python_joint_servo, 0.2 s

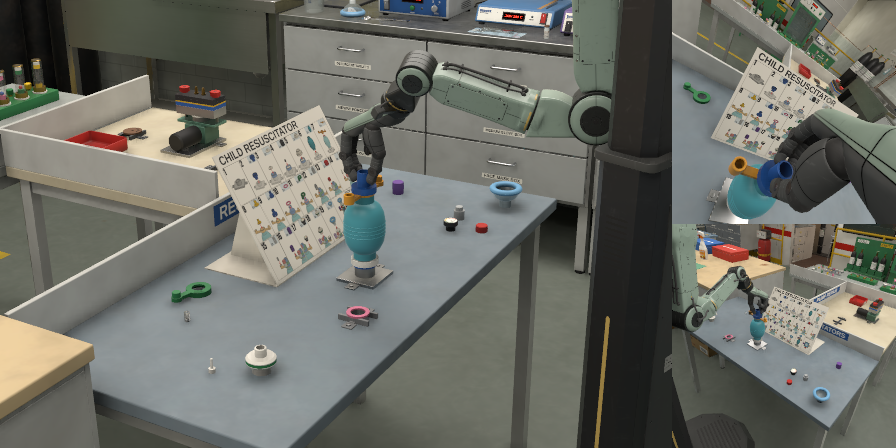R joints -33 -12 119 -19 -75 32, 442 180 234, 0 0 -100, 100 2 0, 18, tips 19 38 148, 30 75 149, 7 75 149, -13 51 67. Torso joints 832. Base. Camera -1031 1616 994, 68 -62 -39, -68 -73 -2
arm.servo_j([-0.579, -0.217, 2.081, -0.333, -1.309, 0.555])
arm.gripper.move(0.018)
arm.move_thumb(0.019, 0.038, 0.148)
arm.move_index(0.030, 0.075, 0.149)
arm.move_middle(0.007, 0.075, 0.149)
arm.move_ring(-0.013, 0.051, 0.067)
torso.move(0.832)
base.move(0.000, 0.000, 0.000)

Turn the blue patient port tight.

arm.servo_j([-0.671, -0.171, 2.041, -0.494, -1.453, 0.860])
arm.gripper.move(0.004)
arm.move_thumb(0.022, 0.057, 0.142)
arm.move_index(0.029, 0.067, 0.147)
arm.move_middle(0.007, 0.066, 0.145)
arm.move_ring(-0.013, 0.051, 0.068)
